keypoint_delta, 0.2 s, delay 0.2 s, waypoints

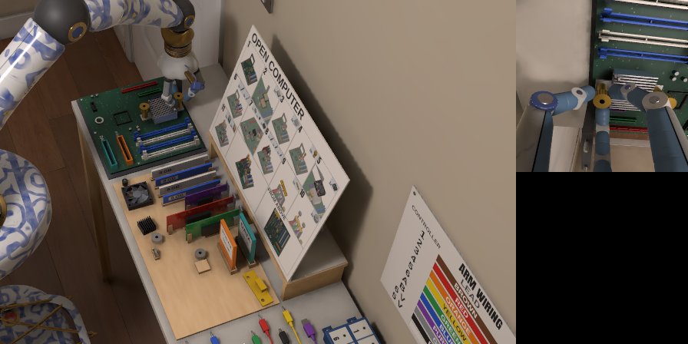R -93 1449 1358, 0 100 0, -100 0 1, 21, tips 0 -18 145, 16 8 146, -16 10 145. Base. Camera 1516, 5 78 62, 100 -6 0

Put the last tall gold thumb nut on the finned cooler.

R500499500495500500504500500t500500500i499499500m500500500 B500500500
